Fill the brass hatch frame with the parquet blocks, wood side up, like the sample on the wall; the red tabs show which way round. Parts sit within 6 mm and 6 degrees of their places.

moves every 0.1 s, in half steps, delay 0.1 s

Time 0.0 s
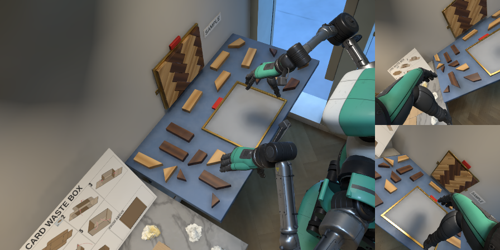C554 R532741453501600500412501547096t515488623i521606624m504606625r487607622l472604602e610720500 L507736369500600500589500454096t515512623i521394624m504394625r487393622l472396602e534731285

hold
B503502498
B509505493
B518510485
B526515479
L493504501 B531519475
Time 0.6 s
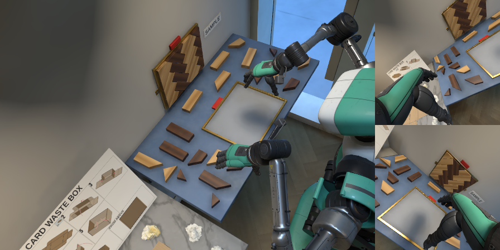C554 R529741456500600500413500549096t515488623i521606624m504606625r487607622l472604602e609720501 L502735373500600500587500451096t515512623i521394624m504394625r487393622l472396602e528731287

B533520474
B532518475
B528516478
R504498501 B521512482
B512508489
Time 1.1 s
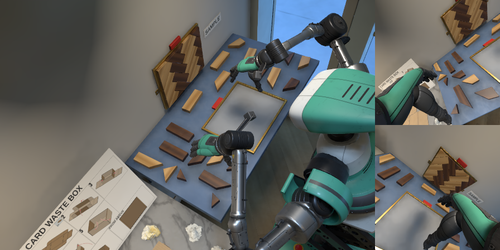C554 R517742464501600499418501557096t515488623i521606624m504606625r487607622l472604602e601720501 L482736384500600500583500444096t515512623i521394624m504394625r487393622l472396602e502731296

hold
hold
hold
hold
hold
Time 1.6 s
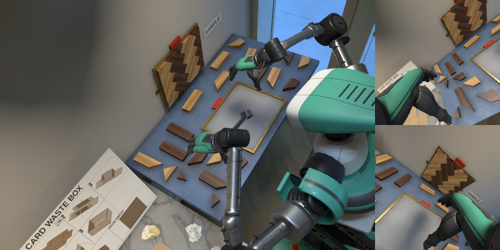C554 R517741465500600500418500558096t515488623i521606624m504606625r487607622l472604602e600720501 L481735385500600500582500443096t515512623i521394624m504394625r487393622l472396602e497731298

hold
hold
hold
hold
R500502497497500500500
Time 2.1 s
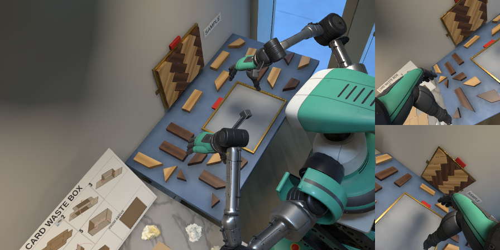C554 R516741465500600500418501558096t515488623i521606624m504606625r487607622l472604602e600720502 L480736385500600500582500443096t515512623i521394624m504394625r487393622l472396602e496731298

R500506492493498499500
R501510484486496497500
R503514477479496496500
R505518469472494497500
R505518460465494496500
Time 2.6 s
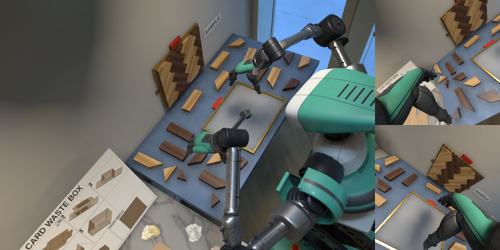C554 R516744460503599487417509555096t515488623i521606624m504606625r487607622l472604602e600722502 L480736385500600500582500443096t515512623i521394624m504394625r487393622l472396602e496731298

R508516455459494493500
R509512448452494492500
R511508443445494493500
R514500440438496492500
R518486439432498489500
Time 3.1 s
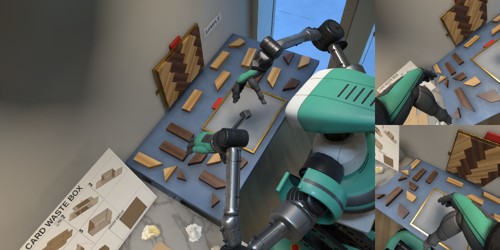C554 R519747445509585448416534541096t515488623i521606624m504606625r487607622l472604602e601730505 L480736385500600500582500443096t515512623i521394624m504394625r487393622l472396602e496731298

R518472442426500486500
R517458449419502485500
R514442460414506482500
R511428477411510480500
R507416496408512477500
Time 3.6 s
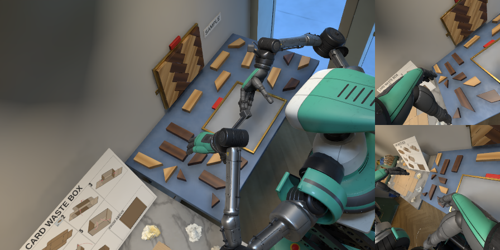C554 R523735430514528405423563507096t515488623i521606624m504606625r487607622l472604602e605742507 L480736385500600500582500443096t515512623i521394624m504394625r487393622l472396602e496731298

R500408520402516474500
R490404547399518468500
R481410577398520464500
R474420606396522463500
R469438632395522458500
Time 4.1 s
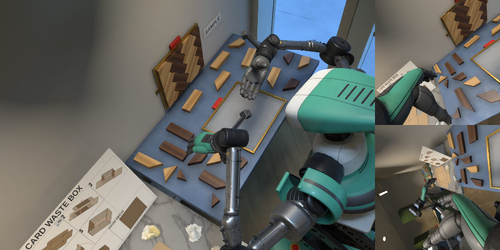C554 R520708442493442419437566458096t515488623i521606624m504606625r487607622l472604602e614754507 L480736385500600500582500443096t515512623i521394624m504394625r487393622l472396602e496731298

R465462653395522456500
R463488669395522453500
R469514674396522451500
R477532674398518453500e554516488
R489546666401516456500e554504488
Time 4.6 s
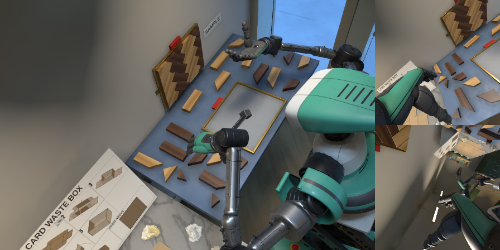C554 R510703487451413500445531422096t515488623i521606624m504606625r487607622l472604602e626764505 L480736385500600500582500443096t515512623i521394624m504394625r487393622l472396602e496731298

R500556651402512457500
R510564633405510460500
R515574616406508461500
R519586603405506460500
R525596595401506456500e537482491
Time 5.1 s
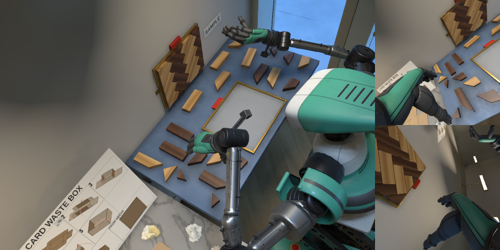C554 R511722526430466563440481423096t515488623i521606624m504606625r487607622l472604602e639764501 L480736385500600500582500443096t515512623i521394624m504394625r487393622l472396602e496731298

R532594585406512456500
R540582576419516457500
R547570572428522462500e506498497
R557560565435526467500e501502499
R563556556438530469500e499506499
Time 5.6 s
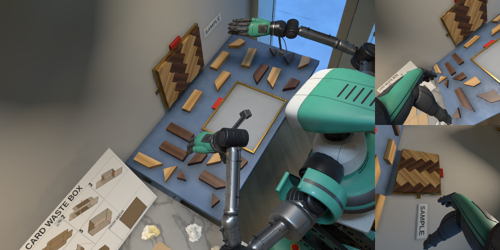C554 R522747547442544568419458459096t515488623i521606624m504606625r487607622l472604602e645761500 L480735385500600500582500443096t515512623i521394624m504394625r487393622l472396602e496731298

R567554546440532472500e500502500
R568544536443532475500e500500500
R570542526446532478500e501502499
R571532519450532482500e501500499
R569532512453532482500e504500499
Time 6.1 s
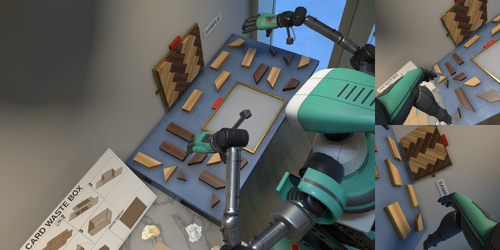C554 R541761556473585545406467505096t515488623i521606624m504606625r487607622l472604602e645762499 L480735385500600500582500443096t515512623i521394624m504394625r487393622l472396602e496731298

R564528507457530483500e503498500
R557522502462528485500e500498500
R551516500466524486500e500498500
R547512498472522489500e500498500
R540510497476520490500e503498500
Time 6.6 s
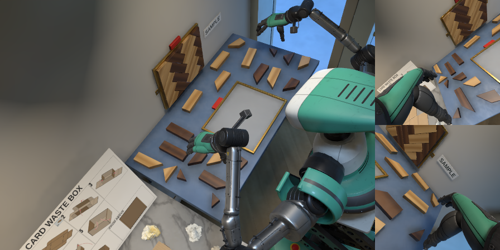C554 R558768555492598516408487538096t515488623i521606624m504606625r487607622l472604602e645763499 L480736385500600500582500443096t515512623i521394624m504394625r487393622l472396602e497730298

R534508497480516492500e503498500
R527508496483512492500e499498501
R520504497489508494500
R513502498493506496500
hold
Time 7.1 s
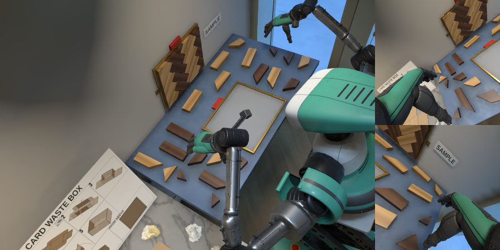C554 R566770554500600500414500550096t515488623i521606624m504606625r487607622l472604602e645763499 L480736385500600500582500443096t515512623i521394624m504394625r487393622l472396602e496731298

R501498499
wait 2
R500500500
hold
Ri501500500r500489501l500498501
Ri502500500m501500500r500458494l502476507
Rm502500500r502436467l506446496
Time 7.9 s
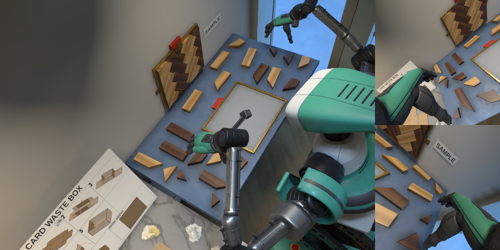C554 R566770554500600500414500551096t515488623i521606624m504606625r488605622l472604602e646762499 L480736385500600500582500443096t515512623i521394624m504394625r487393622l472396602e496731298

Ri502500500m502500500r503448447l507438468
Rr502475453l504461454
Rl501488464
Rr500500493l500500483
Rr500501497
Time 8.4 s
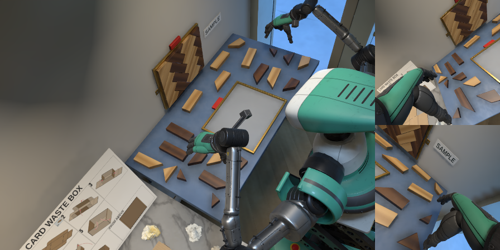C554 R566770554500600500414500551096t515488623i524605624m506606625r490540569l478539566e646762499 L480736385500600500582500443096t515512623i521394624m504394625r487393622l472396602e496731298

Rr500500498
Rr500500499l501500498 Li501500500r500511501l500502501
Li502500500m501500500r500542494l502524507
Lm502500500r502564467l506554496
Li502500500r503552448l507562468
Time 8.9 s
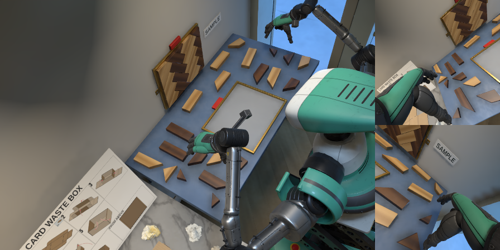C554 R566770554500600500414500551096t515488623i524605624m506606625r490540566l479539560e646762499 L480736385500600500582500443096t515512623i522395624m504394625r487408622l472402605e496731298

Lr502525453l504539454
Lr501504475l501512464
Ll500500483
Ri500498501 Li500502501r500500497l501500495
R511528491t500506501i500491501m500494500 L492506503t500494501i500509501m500506500l501500497
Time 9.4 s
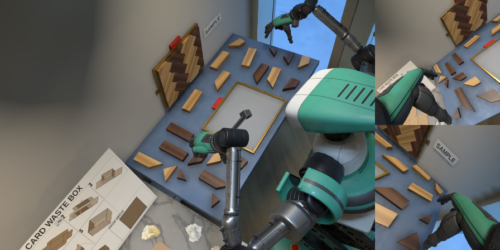C554 R566770554500600500414500551096t515488623i524605624m506606625r490540566l479539560e646762499 L480736385500600500582500443096t515512623i524395624m506394625r490460568l478461563e496731298

R532570479t500511501i500486501m500488500 L476518507t500489501i500514501m500512500
R545584471t500512501i500488500m500488500 L458540515t500488501i500512500m500512500
R548562471t500513500i500490499m500488500 L442560519t500487500i500510499m500512500
R537532477t500513500i500489500m500488500 L429576523t500487500i500511500m500512500
R520514486t500513500i500488500m500488500 L422582525t500487500i500512500m500512500
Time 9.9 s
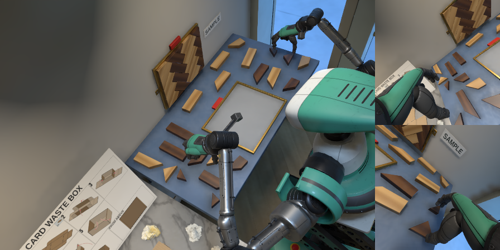C554 R574784549499600500414500550076t515501624i524590625m506593625r490540566l479539560e648779490 L472744388500600499582499443076t515499624i524410625m506407625r490460566l479461560e496733298

R508504494t500513500i500488500m500488500 L420584528t500487500i500512500m500512500
Rt500511500i500495500m500489500 L420584528t500489500i500505500m500511500
Rt500503500i500495500m500495500 L420588528t500497500i500505500m500505500
Rt500502500m500496500 L418594526t500498500m500504500e483512520
Rt500502500 L421590526t500498500l500500499e482508524
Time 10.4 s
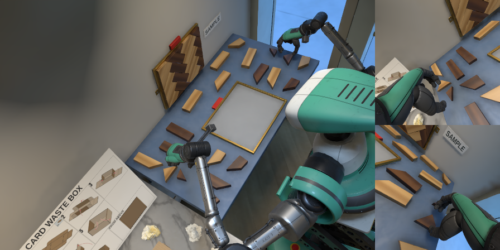C554 R576786547500600500414500550043t515518624i524576625m506576625r490540566l479539560e649782488 L451766395501600499582499443043t515482624i524424625m506424625r490460566l479461560e492738301

Rt501515498i499493499m500492498r500501498l500501498 L428578525t501485498i499507499m500508498r500499498l500500498
Rt500502500i500499500m500499500r500501500l500501500 L444558520t500498500i500501500m500501500r500499500l500500499
Ri500501500 L461532514i500499500
Rr500500501l500500501 L475512509r500500501l500500501
L487504504
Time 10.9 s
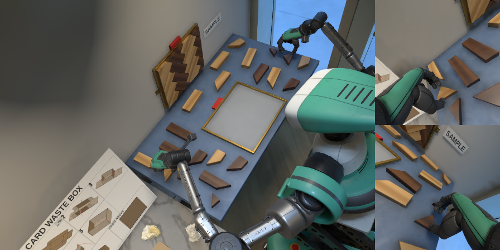C554 R576786547500600500414500550034t515523624i523572625m506573625r490541566l479539559e649782488 L434784400501600499582499443034t515477624i523428625m506428625r490459566l478461559e488740308

Ri500501500 Li500499500
hold
hold
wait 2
L500510500
L500522500501502501500
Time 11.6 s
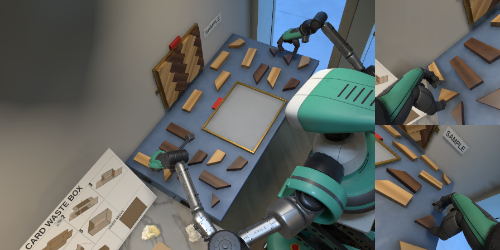C554 R576786547500600500414500550039t515520624i524574625m506574625r490540566l478539559e649782488 L433785401500600499582500443039t515480624i524426625m506426625r490460566l478461560e487740309

L499530499
L499530499
L500522500
L500512500
L500504500
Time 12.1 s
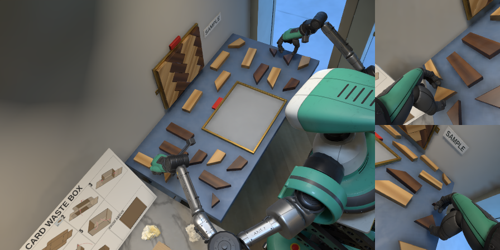C554 R576786547500600500414500550039t515520624i524574625m506574625r490540566l478539559e649782488 L432791401499600500582500442039t515480624i524426625m506426625r490460566l478461560e487742309

hold
hold
L503500500t500497500i500502500m500503500
Lt500495500i500505500m500505500
Lt500495500
L500500500t500495500i500505500m500505500
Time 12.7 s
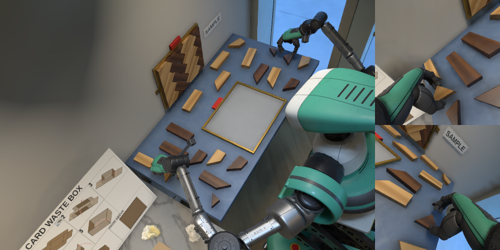C554 R576786547500600500414500550039t515520624i524574625m506574625r490540566l478539559e649782488 L433792401499600500582501442033t515477624i524429625m506430625r490460566l478461560e487743309

Lt500497499i500501499m500501499
Lt501491498i499503499m500504498r500500498l501500498
Lt501485496i499505498m500506497r500500497
L501498499t501484496i499507499m500507498l501499497
L501490499r500500497
L500478500m500507498r500500497l501500498
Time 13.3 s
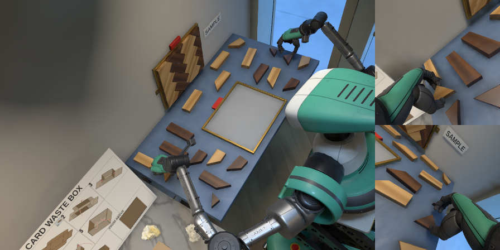C554 R576786547500600500414500550039t515520624i524574625m506574625r490540566l478539559e649782488 L433792401499600500582500442030t515475624i524430625m506431625r490460563l479460557e487743309

L500468500t501486497l500500498
L503462503500498500500i499508498r500500497l500500498
L516462515500492500500
L531466534500486500500r500499497l500499498e488482527
L547476555500476500500e482476541
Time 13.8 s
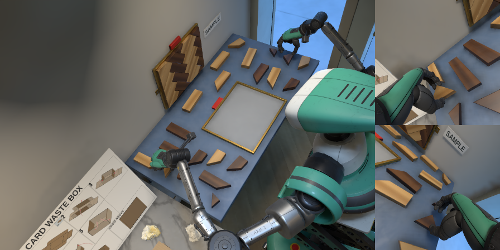C554 R576786547500600500414500550039t515520624i524574625m506574625r490540566l478539559e649782488 L435783403499600500584501445029t515475624i524430625m506431625r490460560l479460554e487741309

L560486570500470500500
L570492580500466500500r500499498l500499498
L576498586499462499500
L577500590500460500500e478476613
L577502590500460500500r499499499
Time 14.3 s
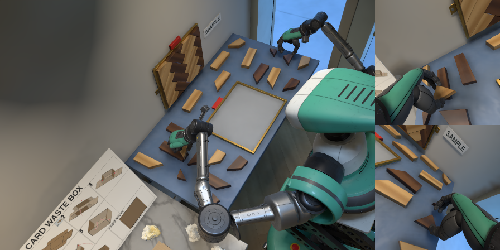C554 R576786547500600500414500550039t515520624i524574625m506574625r490540566l478539559e650782488 L452781423500600500596500473029t515475624i524430625m506431625r490458557l478458551e481736327

L577502590500460500500
L576504588500462500500
L570506583500464500500e519494623
L563508573500468500500e526496610
L550508555500476500500e526500585
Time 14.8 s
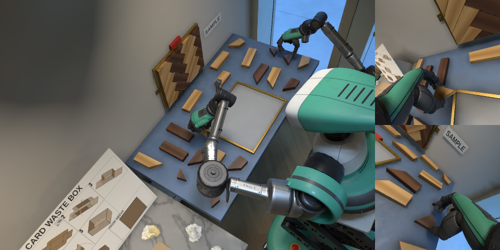C554 R576786547500600500414500550039t515520624i524574625m506574625r490540566l478539559e649782488 L471782446499600500600501507029t515475624i524430625m506431625r490458556l478458551e481733360

L534508536500484500500
L517504520501492499500
L509504508
L503500503
L501498501501500501500
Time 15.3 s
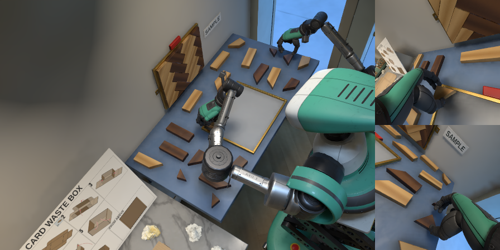C554 R576786547500600500414500550039t515520624i524574625m506574625r490540566l478539559e649782488 L478784453500600500598500517029t515475624i524430625m506431625r490458556l478458551e486733374

L500498500
L500498500500500500500
hold
hold
R504506499 L500508500
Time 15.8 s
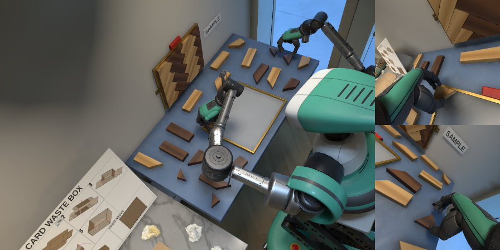C554 R576786547500600500414500550039t515520624i524574625m506574625r490540566l478539559e649782488 L478783453499600500598501518029t515475624i524430625m506431625r490458556l478458551e486733374

R507514496500500497500 L500516500497500500500
R506522497 L500522500
R501524499 L500524500
R501524499 L500522500
R501518499 L501516499
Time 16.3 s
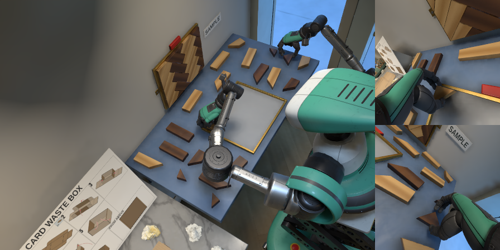C554 R577791546501600500414501550039t515520624i524574625m506574625r490540566l478539559e650785486 L478789453499600499598501518029t515475624i524430625m506431625r490458556l478458551e486736375

R500512500 L499508499
R500508500 L496504499
L494500500
L494500500
hold
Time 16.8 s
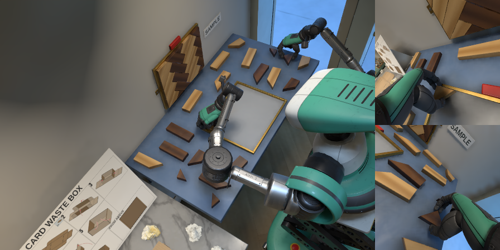C554 R577793546501600500414501550039t515520624i524574625m506574625r490540566l478539559e650786485 L477790453499600499598501518029t515475624i524430625m506431625r490458556l478458551e486737375

hold
L499498499
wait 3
R500500500t500505500i500495500m500495500 L500500500t500493498i499504499m500503499
L500502500t500499500i500501500m500501500
R501502499t500505500m500495500 Lt500501500i500499500m500499500
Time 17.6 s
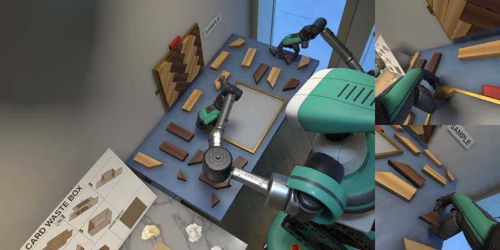C554 R577793546501600500414501550037t515521624i524573625m506573625r490540566l478539559e650786485 L476790453499600499598501518029t515475624i524430625m506431625r490458556l478458551e486737375

R501500499t500501500i499500500m500499500 Lt500501500i500498500m500498500
Rt500506499i500498500m500497499r500500499l501500499 Lt500502500i500497500m500497500
R500500500t501512497i499495499m500495498r500500497l501500497 L501496499t500502500i500497500m500497500
Rt501516496i499492498m500493497 L501486499t500502500
R500498500r500500497 L500474497500502500500t500502500i500499500r500502502l500501501
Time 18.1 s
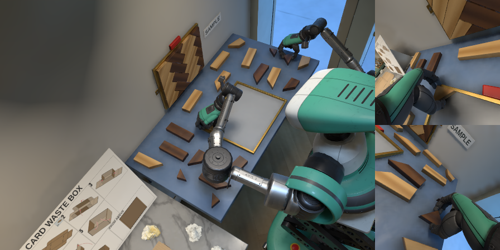C554 R578793546501600500414501550031t515524624i524570625m506570625r490540565l479539558e650786485 L477790453499600499598501518036t515478624i524427625m505428625r490458556l478458551e486737375

R500490500t501515496i499491498m500492497r500500497l501500498 L500468489500512500500r500502506l500500503
R500478500i499492498m500492498l501501498 L501470476500528500500m501499500r500500505l500501504e485476455
R501466499r500500497l500500498 L502476460500544500500t500501500i499500500r500500504l501503504
R497460494r500500497l500500498 L501484448500558500500l501502505
R480462486500508500500 L502492441501566499500r500500502
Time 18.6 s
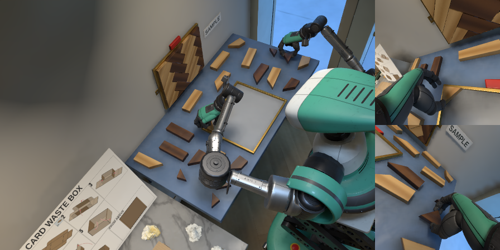C554 R578790546501600500414501550029t515525624i524570625m506569625r490540561l479540555e650784486 L477784449499600499600501499039t515480624i524426625m506426625r490459561l478460555e483733366

R459468473499516501500r500501497l500501498 L504496436501572499500r500500502
R435476458500524500500 L502498435500574500500r500500502l500500502e496510370
R418484447500532500500 L502498435499574499500r500500502e507512373
R410490443500534500500r500501499l500501499 L502498441499568499500e516514387
R412496441499534501500e472446540 L501498445501562499500r500500501
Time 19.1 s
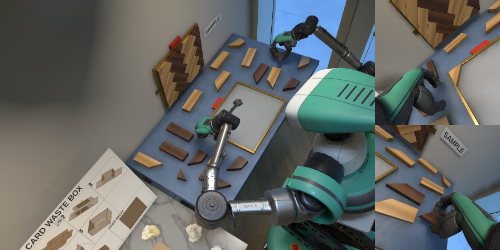C554 R565782538502600500423502564029t515525624i524570625m506569625r490541557l478541552e648777492 L477783432499600499579501439039t515480624i523426625m506426625r490459564l478461560e480735333

R416500446499534501500e451462539 L500498449501560499500r500501501l501500500
R419504448499534501500r499501499l500501499e420506530 L501500450499558499500
R416500448500534503500e391534519 L501498450499558499500
R408502440500536503500 L501500445499564499500
R399502434499538501500 L499500438500570500500
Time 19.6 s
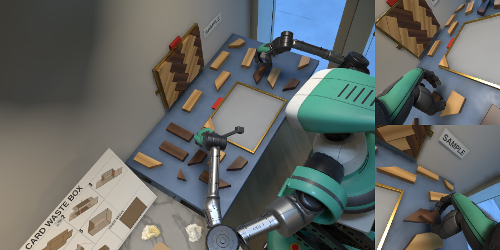C554 R543782524502600499447502585029t515525624i524570625m506569625r490542556l478542551e631773501 L478782419499600500535500406039t515480624i523426625m506426625r490460566l479461560e486739311

R400504436499538501500 L499500435500574500500
R409508439500534500500e388476500 L499500435499574499500
R430510454500526500500e431446513 L501500436499574499500
R456508471500518500500e459446513 L502498435499576499500
R477506483499510501500e477468506 L502498435499576499500
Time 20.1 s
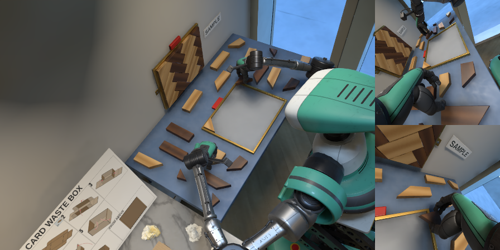C554 R518784509501600500476500597029t515525624i524570625m506569625r490542556l478542551e600772501 L478782402499600500471500404039t515480624i523426625m506426625r490460566l479461560e492743301

R490502493499504501500e490484501 L502498435497576500500
L502500435497576500500
R500500500 L502500435496576499500
L502502435496576499500
L502504435497576500500
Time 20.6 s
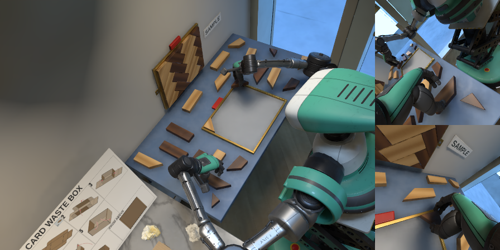C554 R515785507501600499481501598029t515525624i524570625m506569625r490542556l478542551e597767502 L478782385499600501417500444039t515480624i523426625m506426625r490460566l479461560e492744301

L502508441497572500500e493494510
L502512446496564499500
L500510458494550500500
L500512469496534501500
L500508483497520500500
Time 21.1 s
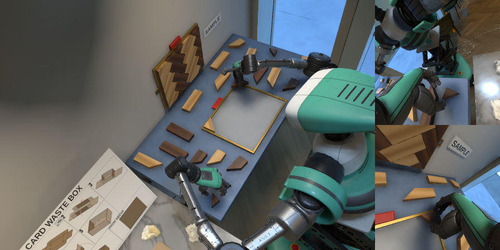C554 R515785507501600499481501598029t515525624i524570625m506569625r490542556l478542551e597767502 L479784371500600501400500500039t515480624i523426625m506426625r490460566l479461560e491743302

L500504492497510500500
L500500497
hold
L500500500500500500500
hold
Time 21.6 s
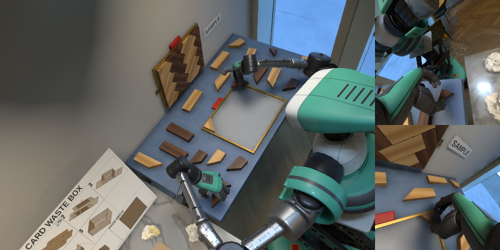C554 R515785507501600499481501598029t515525624i524570625m506569625r490542556l478542551e597767502 L479786368500600499400500509039t515480624i523426625m506426625r490460566l479461560e491744302

hold
L501498499
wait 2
R503508500501500499500 Lt500498500i500501500m500502500
R504516501504500499500 L501500501500502500500t500495500i500504500m500505500
R504522501 L503500500
R501524501 L503500500500502500500t500496500i500504500m500504500
R500522500 L501508499i500501500m500501500
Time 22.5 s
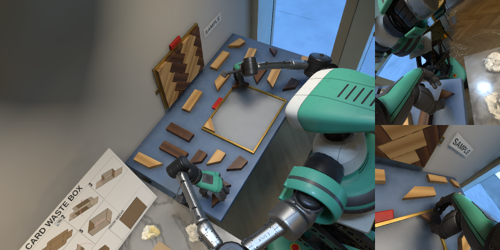C554 R516788507501600501481499598029t515525624i524570625m506569625r490542556l478542551e598769502 L479786368500600499401500510032t515476624i523429625m506430625r490460566l479461560e491744302

R500516500 L500518500t500494499i500503500m500503499r500500499l500500498
R499510501 L500522500t500499500i501500500m500501500r500499500l500500499
R499504504 L503522500t500494499i500503500m500504499r500500499
R499500504 L501518499t500502500i500501500m500499500r500500501l500500501
R500498506 L500510500
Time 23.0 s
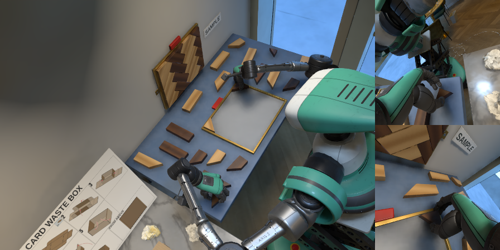C554 R516792508501600501481499598029t515525624i524570625m506569625r490542556l478542551e599770502 L479790368500600499401500510025t515472624i524432625m506433625r490460565l479461559e491745302

Lm500498501
R500500503 Lt500502501
Li500499500
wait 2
Rt500511498i499494499m500495499 L501502499t500496500i500502500m500503500
R500500500t500504500i500498500m500498500 Lt500494500i500504500m500505500
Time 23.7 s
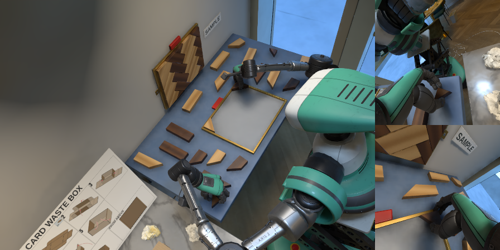C554 R515792509501600501481499598029t515525624i524570625m506569625r490542556l478542551e599770502 L479791368500600499401500510028t515475625i524432625m506432625r490460566l478461560e491745302

Rt500499500i500501500m500501500 Lt500494500i500504500m500505500
Rt500499500i500501500 Lt500495500i500504500m500505500
Rt500499500i500502500m500502500 Lt500498499i500501500m500501499
R501498499t500498500i500503500m500503500 Lt501492497i500502499m500504498r500500499l501500499
R501486499t500496500i500504500m500505500 Lt501486495i499505498m500506497r500500497l501500497
